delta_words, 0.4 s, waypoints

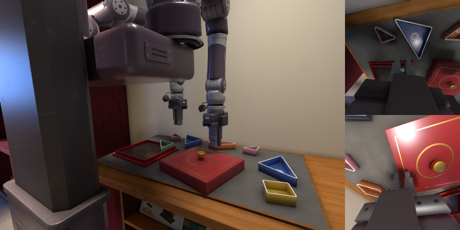R 162 215 643, 0 100 0, -80 0 -60, 16. L 23 170 866, 0 100 0, 62 0 -78, 16. Base. Camera 300, -1 15 99, 100 4 0

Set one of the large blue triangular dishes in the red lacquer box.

R right 103 down 1 near 84 cw 8 tipright 1 L right 90 down 32 near 29 tipaway 0 B500500500
